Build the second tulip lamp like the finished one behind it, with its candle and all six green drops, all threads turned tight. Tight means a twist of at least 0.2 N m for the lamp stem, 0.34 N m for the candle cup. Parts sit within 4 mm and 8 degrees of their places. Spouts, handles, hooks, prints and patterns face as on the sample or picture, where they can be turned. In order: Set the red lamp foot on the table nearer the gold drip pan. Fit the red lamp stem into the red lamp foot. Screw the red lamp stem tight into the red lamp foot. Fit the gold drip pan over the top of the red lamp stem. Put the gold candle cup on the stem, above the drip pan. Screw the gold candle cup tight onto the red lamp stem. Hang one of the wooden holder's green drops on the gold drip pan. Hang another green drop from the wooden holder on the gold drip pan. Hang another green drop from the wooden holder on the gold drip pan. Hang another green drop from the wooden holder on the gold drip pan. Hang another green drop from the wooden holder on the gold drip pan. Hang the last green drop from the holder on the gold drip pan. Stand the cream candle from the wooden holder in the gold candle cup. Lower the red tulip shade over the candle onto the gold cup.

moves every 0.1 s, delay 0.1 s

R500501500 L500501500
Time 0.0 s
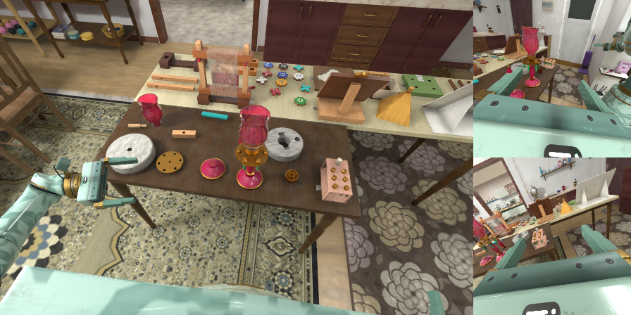C553 R619641266526506596596511474110e628570202 L432636337598507517516513402110e397600266

hold
L502499502499502501500
L506494505497504501500
L511488508495506502500
L515483509492508504500
L518479510490510507500
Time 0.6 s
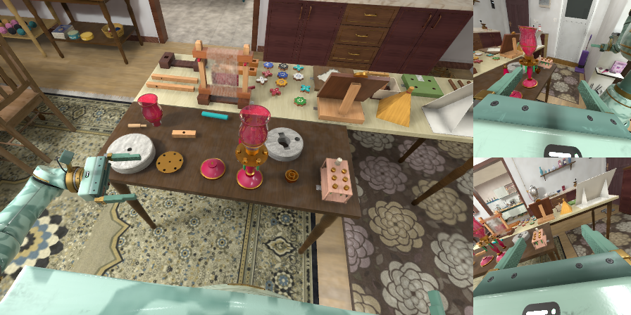C553 R619640266526506596596511474110e628570202 L434633338599510511511510401110e397599268

L521475511489510509500
L523472510488510512500
L523470508487510515500
L522469507486508518500
L522468505485505521500
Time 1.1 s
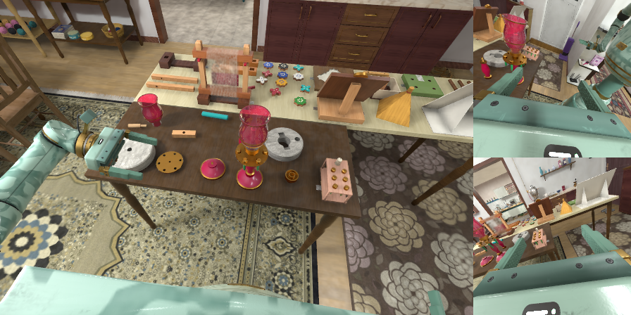C553 R619641266526506596596511474110e628570202 L446619343595529489493488401110e395593278

L520468502486502525500e492473524
L517469500488498527500e490470523
L513471499489494528500e491469521
L509473497491489529500e492469519
L506474496494485528500e492468516
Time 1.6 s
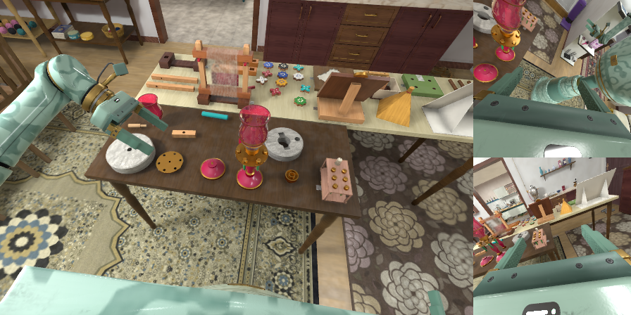C553 R619640266526506596596511474110e628570202 L456600344571567478508461408110e390576292

L503476495498482526500e492468513
L501477495500479524500e492468510
L498479494502476521500e493470508
L496481494504475518500e493470506
L495483494506476515500e493472504
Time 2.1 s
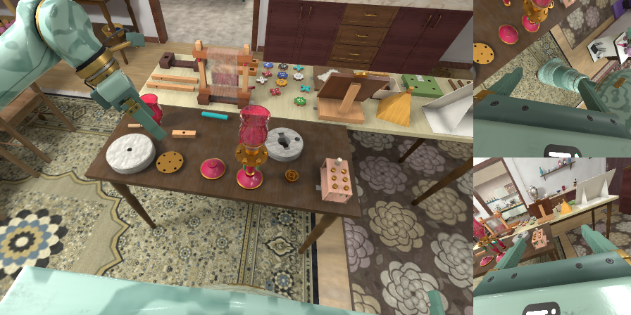C553 R619641266526506596596511474110e628570202 L457589342542591495552472419110e387564296

L495484494507477511500e494475502
L495486494507478508500e495477501
L495488495507480506500e493478499
L495490495507483504500e494482498
L496492495507486502500e496488498
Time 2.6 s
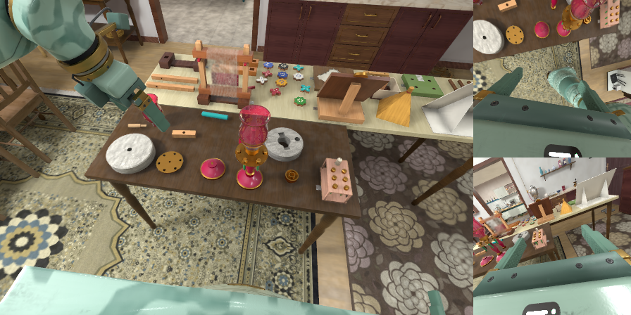C553 R619641266526506596596511474110e628570202 L455580339520596520584494447110e383551296

L497494496505489501500e496490498
L497496497503492500500e497491498
L498498499502495500500
hold
hold
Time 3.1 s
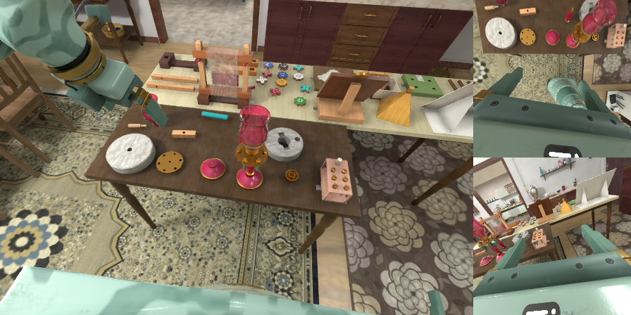C553 R619641266526506596596511474110e628570202 L453577337513594532593500463110e382547295

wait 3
L500502499
hold
hold
L500501500
hold
hold
R498499503501499499500
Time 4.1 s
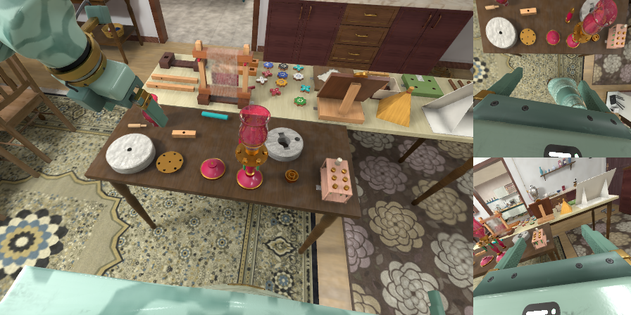C553 R619641266526507596596511474110e628570202 L453577337513594532593500463110e382547295

R493495509503497498500
R487489516506494496500
R482482523510492494500e502503508
R476475528513489491500e503503511
R470468532516487489500e503504512
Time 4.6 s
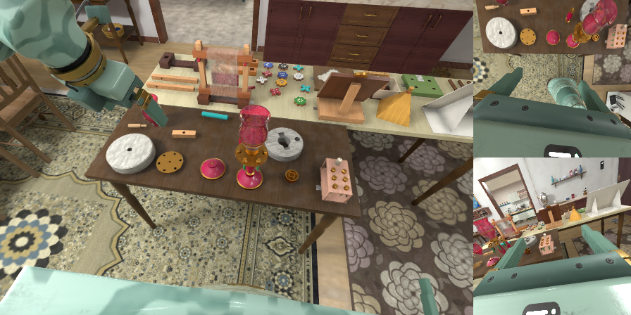C553 R613634274517494598598506484110e628572203 L453577337513594532593500463110e382547295

R465461533519486486500e502505513
R460454531523485484500e502506515
R455448527528485482500e503505517
R451443521532485479500e503506520
R448439513536485477500e503505522
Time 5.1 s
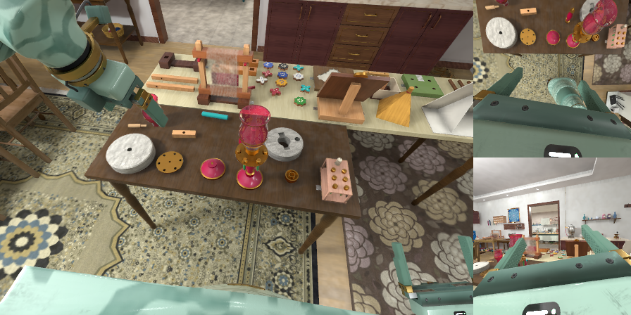C553 R589606291480450584596474507110e628576213 L453577337513594532593500463110e382547295

R446439502540486476500e503504524
R446442491545488476500e503503526
R448449481549490476500e503502528
R451459472553491476500e503499530
R456470465557492477500e504496531
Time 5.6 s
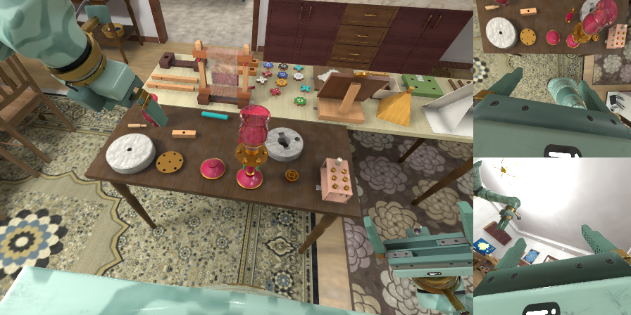C553 R564579286443423528578438488110e629579223 L453577337513594532593500463110e382547295

R462484462560492479500e504494532
R469499463562492481500e503492532
R478512468563491483500e503489531
R487523476564490485500e503486530
R495531488564488487500e503484530
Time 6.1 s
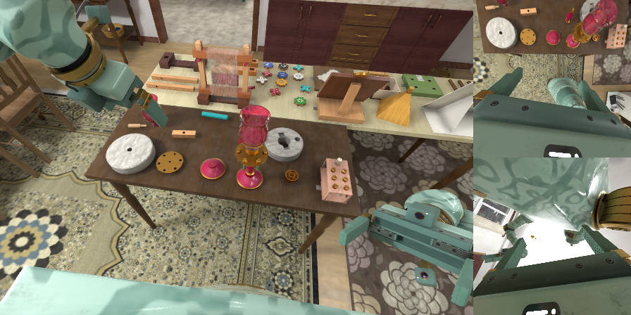C553 R548577268422465448563459434110e630576239 L453577337513594532593500463110e382547295

R503535502562487487500e502482529
R509535517560486488500e503480526
R515531529558484488500e502478524
R519525539555483487500
R522516547551484486500
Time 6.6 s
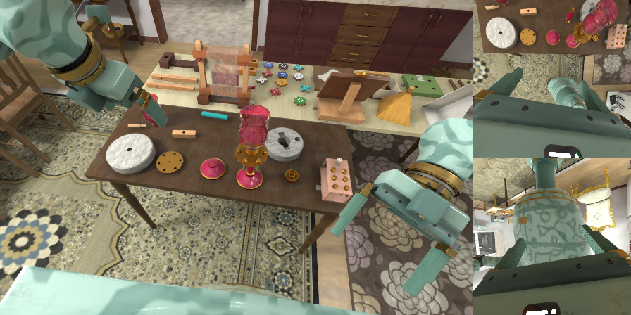C553 R551593276441552439579521442110e631567253 L453577337513594532593500463110e382547295

R524506552548484486500
R524497554544484485500
R523489552540486485500
R521482549535488485500
R519478544531489486500
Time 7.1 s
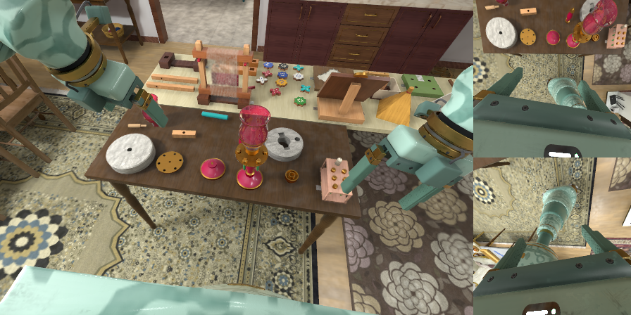C553 R564592303473596490596526491110e632556261 L453577337513594532593500463110e382547295

R516476538526491487500
R513476531522493489500e500488505
R510479524518494491500e499491504
R508483517513496492500e500492503
R505488511509497495500
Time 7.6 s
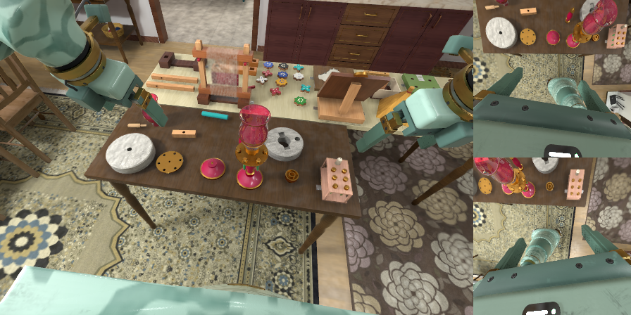C553 R571578321493595530599503513110e632547265 L453577337513594532593500463110e382547295

R502495505505499498500
R501499502502500499500
hold
hold
hold
hold
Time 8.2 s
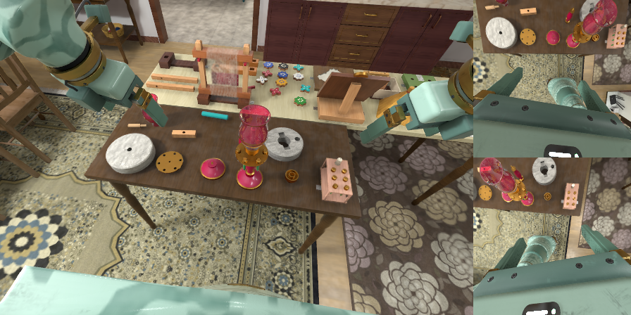C553 R572576323495594534599500514110e632546265 L453577337513594532593500463110e382547295

hold
R500502499
hold
R500502499
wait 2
B500501499
B501506495
B504514489
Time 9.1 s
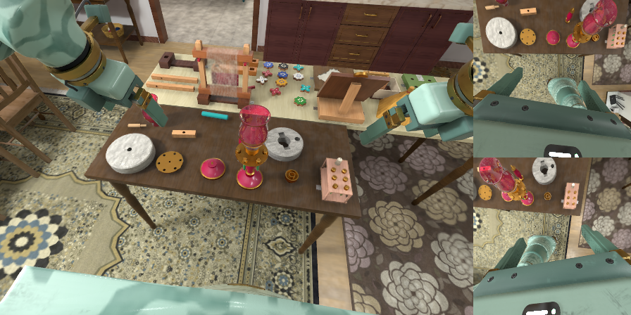C553 R572577323495594534599500514110e632547265 L453577337513594532593500463110e382547295

B506522482
B508530475
B510537469
B512543463
B513549459
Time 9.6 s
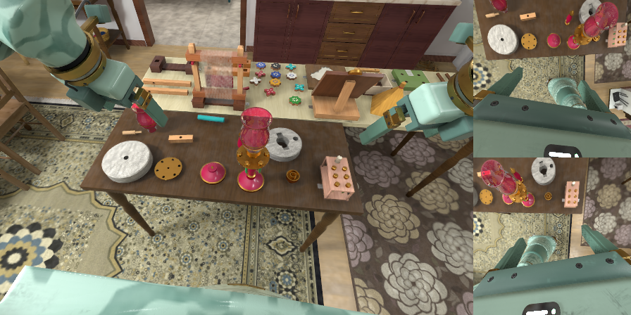C553 R572577323495594534599500514110e630547264 L453577337513594532593500463110e380547298

B515553455
B516557452
B517559450
B517561449
B518561449
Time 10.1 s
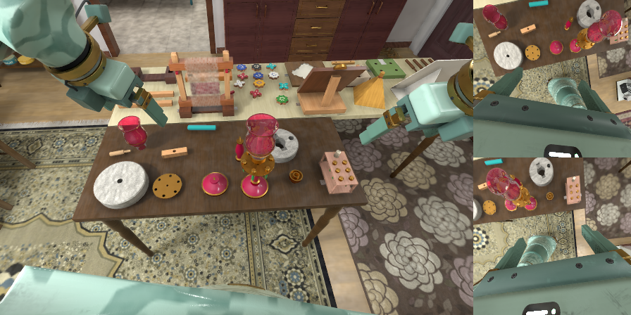C553 R572577323495594534599500514110e632547265 L453577337513594532593500463110e382547295

B517560450
B517557451
B515554454
B514550458
B512545463
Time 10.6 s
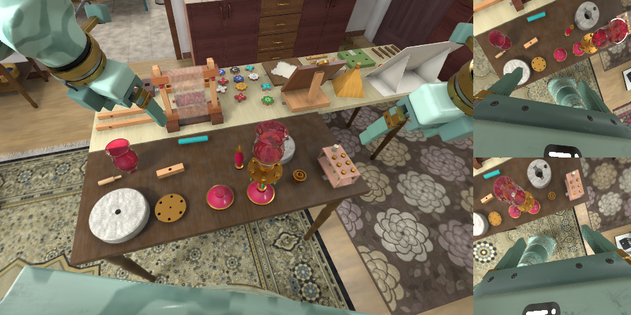C553 R572577323495594534599500514110e632547264 L453577337513594532593500463110e382547295

B511539468
B508532473
B506524479
B504516486
B502508494
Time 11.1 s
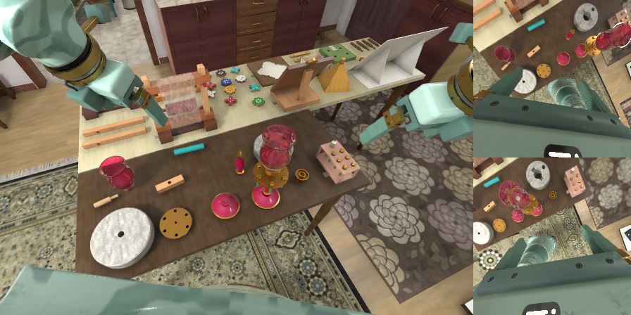C553 R572577323495594534599500514110e633547264 L453577337513594531593500463110e382547295

hold
hold
hold
hold
hold
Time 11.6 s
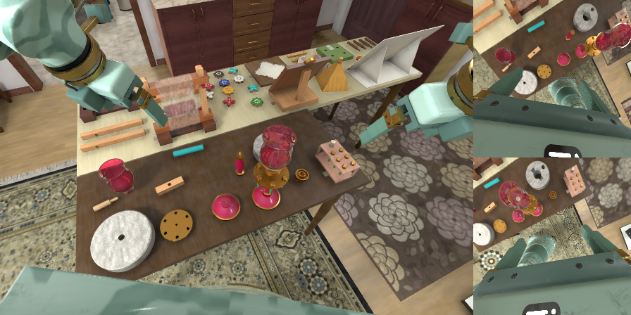C553 R572577323495594534599500514110e632547265 L453577337513594532593500463110e381547295

hold
R500504499 L500503499
R501508499e500504501 L501507499e500504501
R500512500e500509501 L500512500e500509501
R500515500e500513502 L500516500e500514502
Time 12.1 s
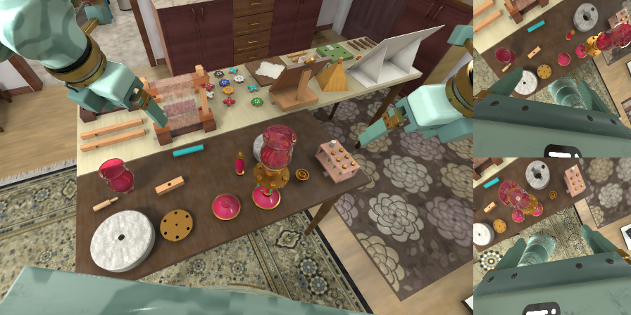C553 R572577323495594534599500514110e632547265 L453577337513594532593500463110e381547295

R500518500e500516502 L500519500e500516502
R500523499e500520502 L500523499e500520502
R500525500e500522502 L500525500e500522501
R500529500e501522501 L500528500e499522500
R500528500e501521501 L500527500e499521501
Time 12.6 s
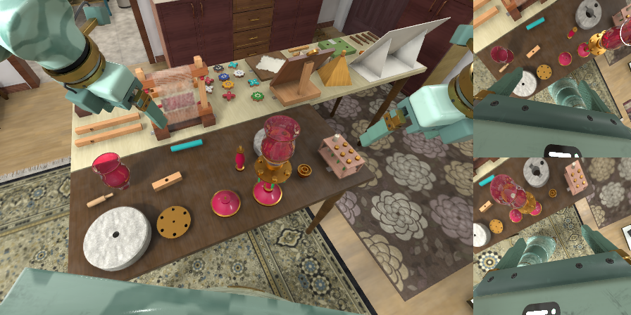C553 R572577322495594534599500514110e632547264 L453577336513594532593500463110e381547294

R500525499e501521502 L499525500e500522502
R500522499e500521503 L500523500e500521502
R500522500e500520503 L500523499e500520502
R500523500e501520503 L500523499e500520502
R500524500e501521503 L500523500e500521503
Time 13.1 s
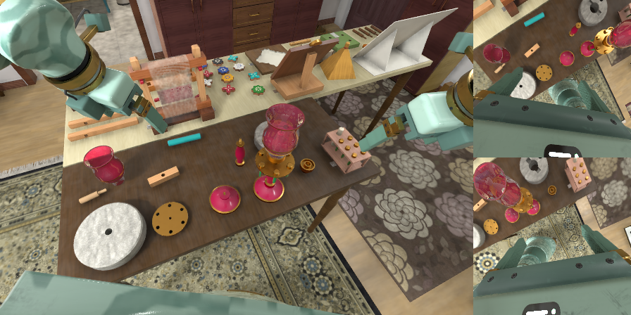C553 R571579320495594534599500514110e632547263 L453579335513594532593500463110e381547293

R500524500e501521503 L500523500e500521503
R500524500e501521503 L500524500e500521503
R500524499e501522503 L500524500e500522503
R500523499e501521504 L500523499e500521504
R500523500e501521504 L500523499499500500500e500521504
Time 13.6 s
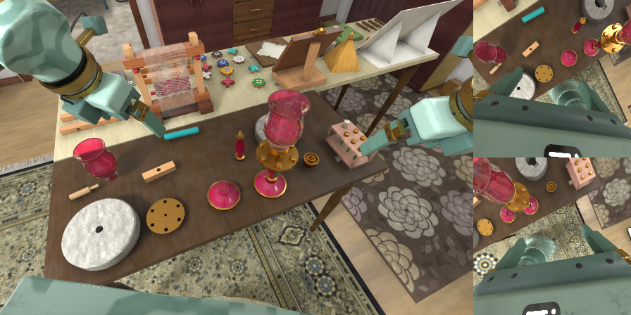C553 R571579318495594534599500514110e633547261 L453579332513594532593500463110e380547292

R500524500e501522504 L500524500e500522504
R500524500e501522504 L500525500e499522503
R500524500e501521504 L500525500e499522503
R500522500499500500500e501520504 L499522500e499521504
R500522499e501520504 L499522500e499520504
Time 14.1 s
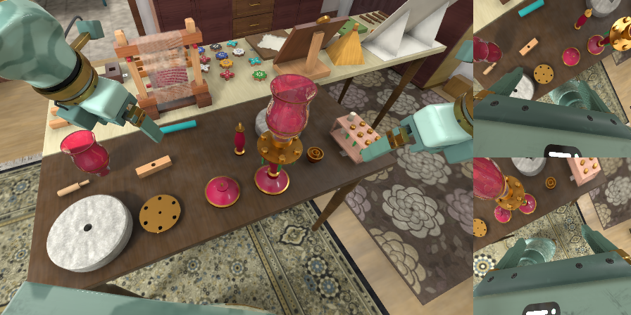C553 R571579314495594534599500514110e633547259 L452579329513594531593499463110e379547290

R500523499e501521504 L500522500e499520504
R500523500e502521503 L500523499e500520504
R500520500e502519504 L500520499e500518504
R500520499e502518504 L500520500e500518505
R500522499e502519504 L500521500e500520505
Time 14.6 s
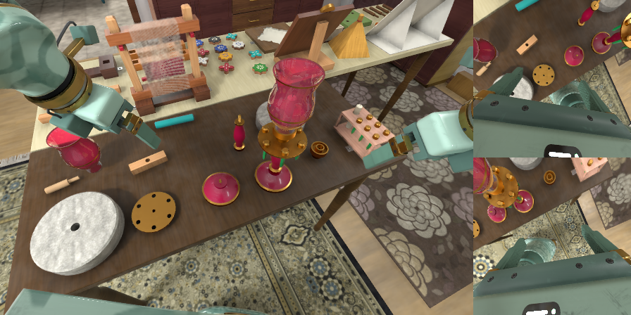C553 R570579311495594533599500514110e633547258 L452579325513594531593500463110e378548288

R500522500e502520504 L500522499e499520505
R500522500e502520505 L500523499e499520505
R500523500e502522505 L500524500e499522505
R500523500e502521505 L500522500e499521505
R500520500e502520505 L500520500e499519505
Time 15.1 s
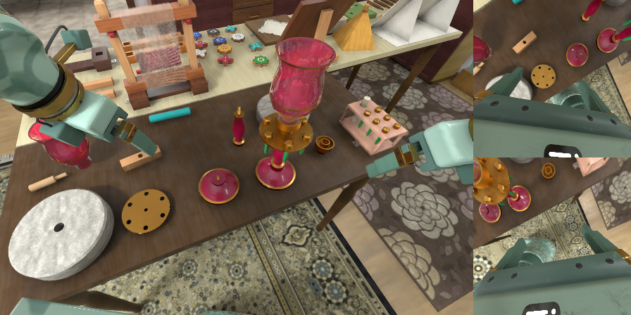C553 R570578306495594533599500514110e634547255 L451578321513594531593500463110e377548286

R500517499e502518506 L500517499e500517506
R500514499e501516507 L500513499e500516507
R500511501e501511505 L500510500e501511506
R500507501e500505503 Le501505503
hold
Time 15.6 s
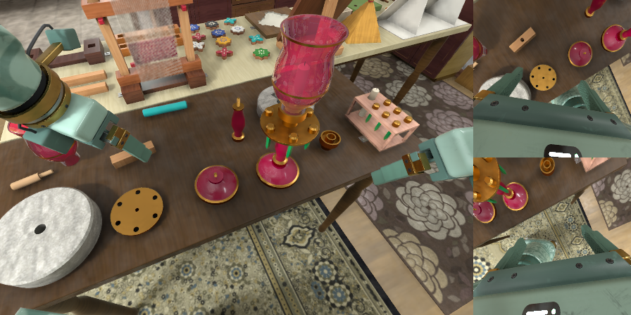C553 R569576302495594533599500514110e634547253 L451576316513594531593499463110e376547284

hold
hold
hold
hold
L510508505499503500471
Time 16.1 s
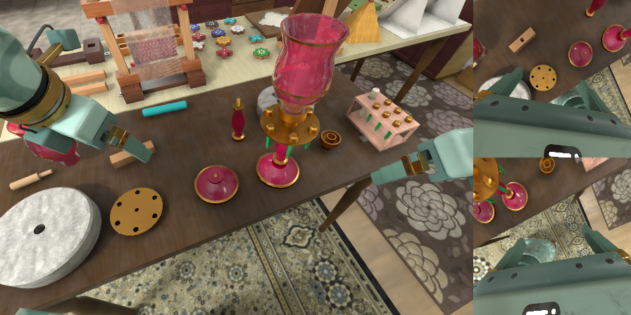C553 R569576302495594533599500514110e634547253 L451576316513594531593500463110e377547284

L522515511498507500460
L533521516498511501460
R500502500 L540524518498513500460
L543527516500515499469
L544529512502516498500
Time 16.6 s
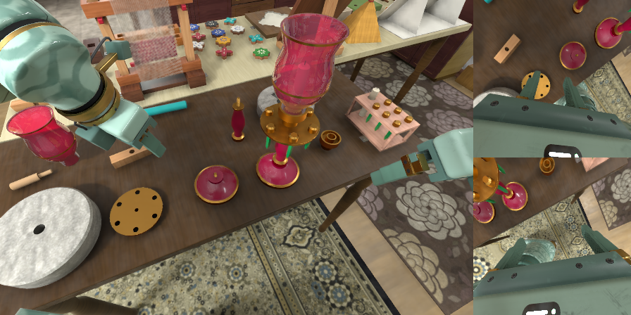C553 R569576302495594533599500514110e634547253 L463583323516595525587499450032e387553295

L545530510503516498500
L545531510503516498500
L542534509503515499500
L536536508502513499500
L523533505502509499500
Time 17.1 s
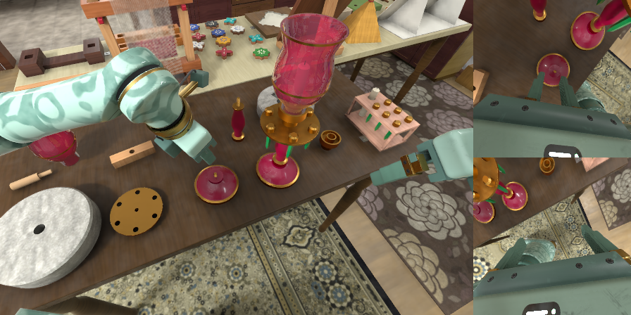C553 R569577302495594533599500514110e634547253 L488601329525594522567500426030e406565305

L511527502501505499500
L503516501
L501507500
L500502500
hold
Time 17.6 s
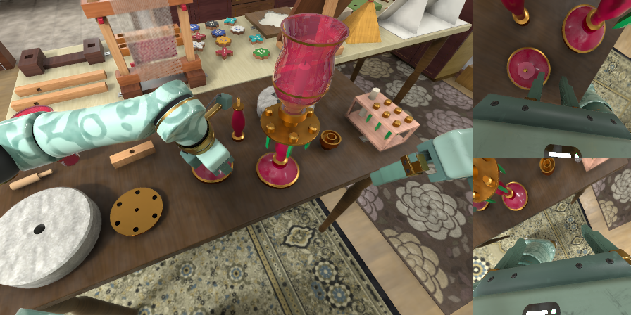C553 R569577302495594533599500514110e634547253 L493611331527594521562500422030e408569305

hold
L497501508500496500500
L495500517500491500500
L492499526500486500500
L491499530500485500500
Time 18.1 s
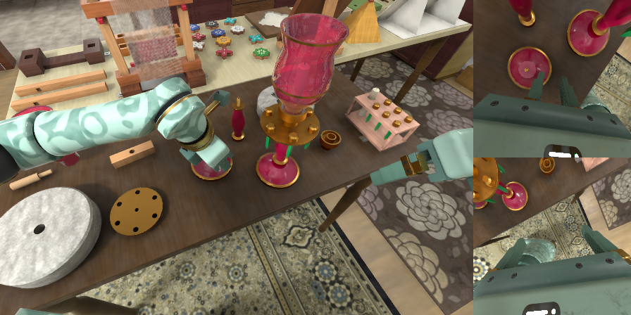C553 R569577302495594533599500514110e634547253 L492610335525594524569500428030e409569305

L492501526500487500500e502491506
L494503517501491500500e501490505
L497503509501495500500
L499501503
hold
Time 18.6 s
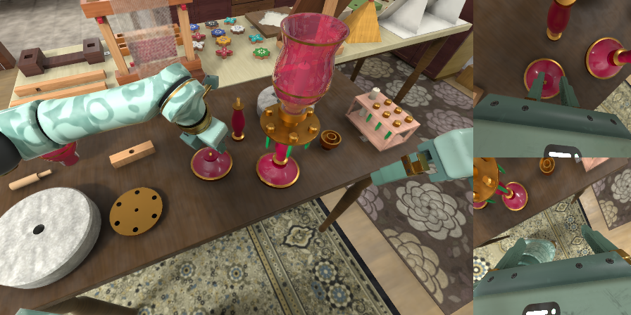C553 R569576302495594533599500514110e634547253 L489611345521594528580500441030e409567306

hold
hold
L493500499500499501500
L487499498
L490499499499499501500
L496501499
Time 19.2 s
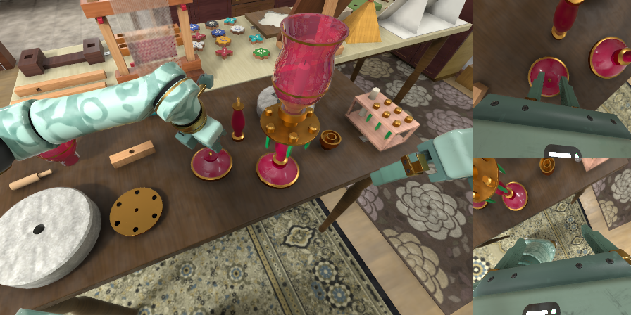C553 R569576302495594533599500514110e634547253 L485610345520594528581500442030e407566306

hold
L500501499
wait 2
L500501500
hold
L500502500
L499507499
L499513498501500500500
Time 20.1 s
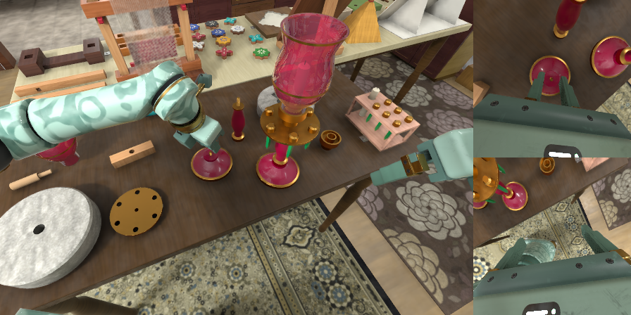C553 R569576302495594533599500514110e634547253 L485610345519594527581500442030e407566306

L499515498
L500513499
L500508500
L500504500
hold
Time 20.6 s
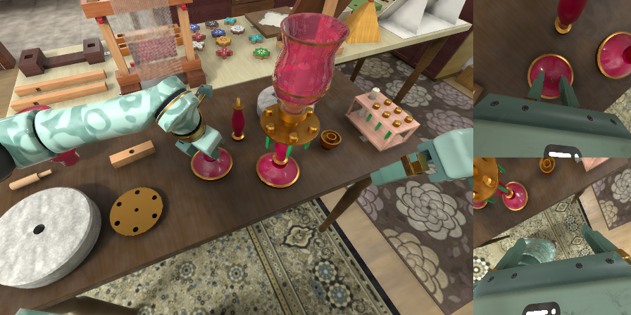C553 R569576302495594533599500514110e634547253 L485616345519594528581501442030e407569304

hold
L500501499500500500470
hold
hold
L500501500
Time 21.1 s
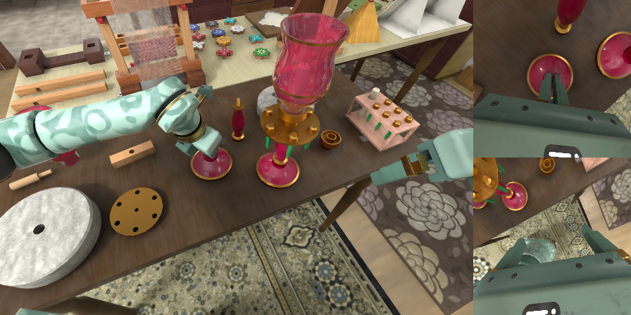C553 R569576302495594533599500514110e634547253 L485616345519594528581501442006e406569304

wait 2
L500489500
L500475500
L500460498
L499453493500502500500
L498461479500504500500
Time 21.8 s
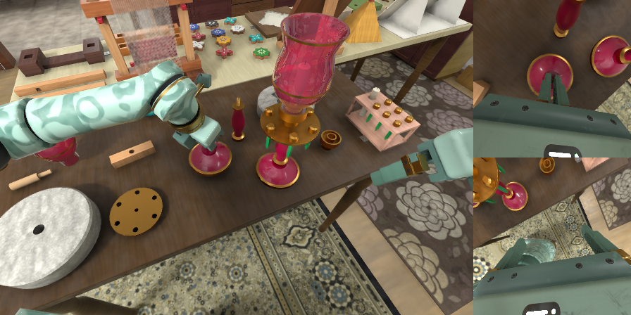C553 R569576302495594533599500514110e634547253 L485607344519594528581501442006e406564306

L496475466501506499500
L495485457501507499500
L495489455500507500500
L496494456500507500500
L496501459500507500500
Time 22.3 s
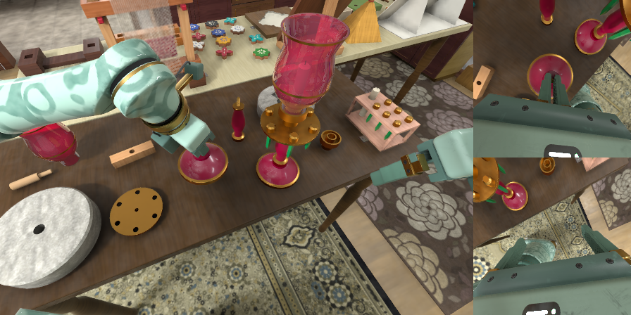C553 R569576302495594533599500514110e634547253 L483594327522594526575501434006e400557305

L497513472
L498524486500502500500
L500528495
L500524498
L499513499
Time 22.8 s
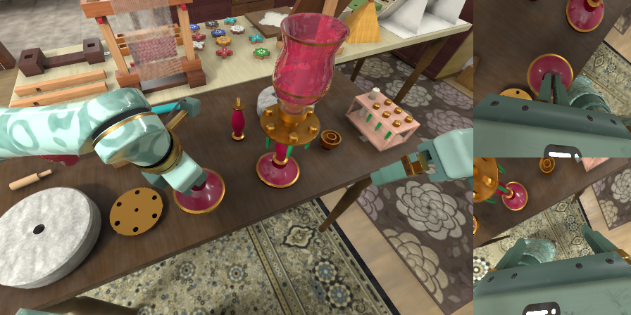C553 R569576302495594533599500514110e634547253 L482602315524594525570501429006e397562301

L499504499
hold
hold
L500503498
L500506498
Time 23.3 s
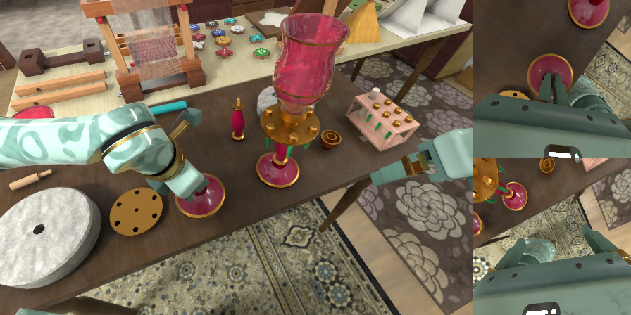C553 R569576302495594533599500514110e634547253 L482606315524594525570501429006e397564300

L500508498
L500508498
L500509497
L500508497499500501500
hold
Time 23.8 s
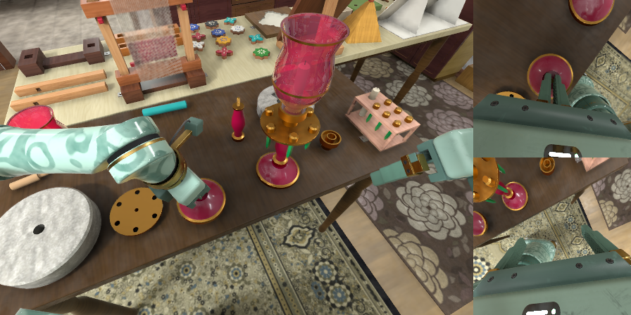C553 R569576302495594533599500514110e634547253 L482611314524594525570501429006e397566299

L500501500500500500500
hold
hold
hold
L500504499
L500509499
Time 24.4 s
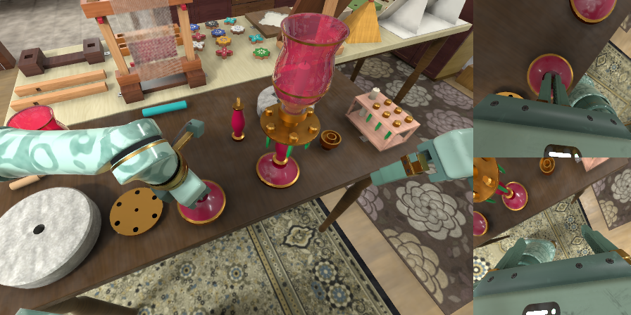C553 R569576302495594533599500514110e634547253 L482612314523594524570501429006e397567299

L500511499
L500510499
L500506499
hold
hold
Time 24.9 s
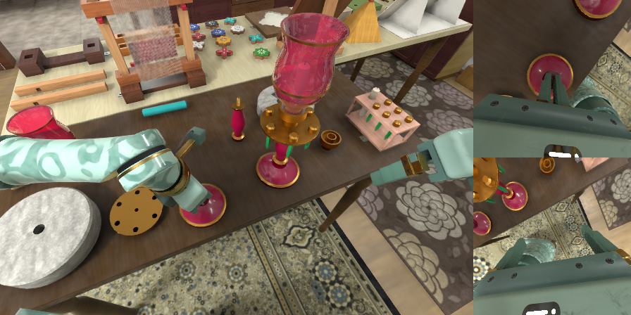C553 R569576302495594533599500514110e634547253 L482616314523594524570501429006e397569298

L500502500500500500524
hold
hold
hold
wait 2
L500495499
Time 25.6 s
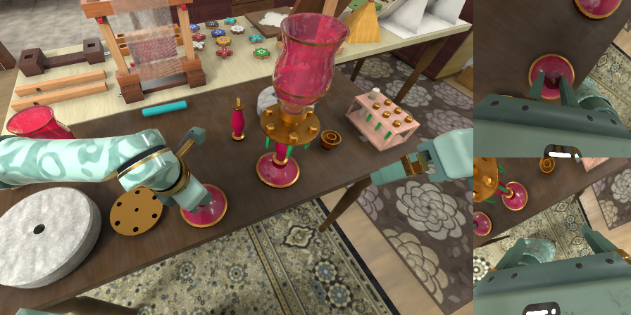C553 R569577302495594533599500514110e634547253 L482616315523594524570501429030e397569298

L499482499
L501469504499498500506
L503461511497494500500
L507464523494487500514
L511473536491479500500
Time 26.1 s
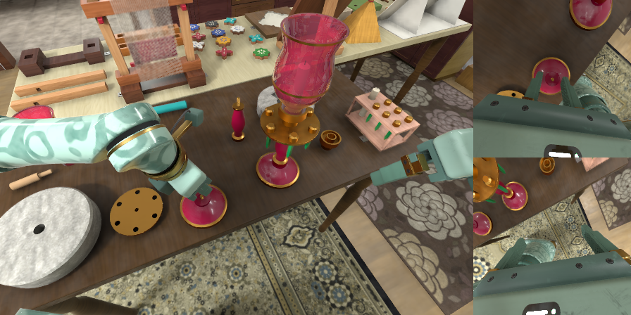C553 R569576302495594533599500514110e634547253 L483602318522595523574499433049e400561304

L513479544489473500505
L513481546489471500500
L513481546489471500500
L513480546490471501500
L515481546491471502500
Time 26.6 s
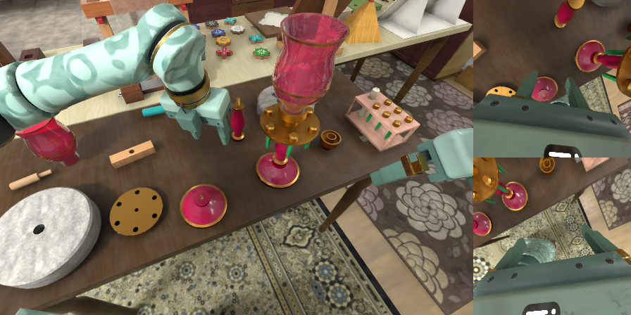C553 R569576302495594533599500514110e634547253 L489592339514598513596489473055e413556312

L518484545491471503500
L520488544493472504500
L522493542495473505500
L520501535496477506500
L513512522498485504500
